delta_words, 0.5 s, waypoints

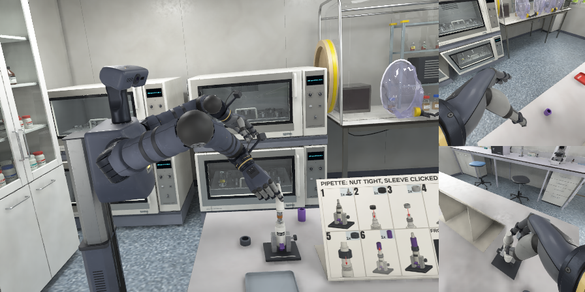R 155 444 985, 53 84 9, 17 0 -99, 8, tips 14 29 124, 19 62 126, 6 43 66, -10 41 58, -22 41 53. L 107 310 1297, 51 84 -18, -34 0 -94, 96, tips 15 12 123, 21 -106 124, 4 -106 125, -13 -107 122, -28 -104 102. Base. Camera 1554, -2 25 97, 100 8 0

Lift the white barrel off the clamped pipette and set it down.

R up 10 tipaway 0 close 8t506521493i500479491m500501497r500501498l500501498 L right 0t500500500i500500500m500500500r500500500 B500500500
